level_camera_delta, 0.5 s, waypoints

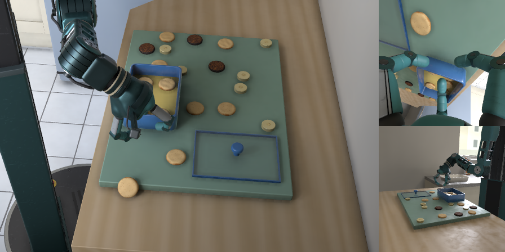R -60 842 815, 25 94 23, -91 14 39, 48, tips 0 -33 137, 28 16 137, -28 16 137. Base. Camera 1829, 3 72 70, 100 -4 0

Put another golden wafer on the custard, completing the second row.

R465545361544514533499t500500500i500500500m500500500 B500500500
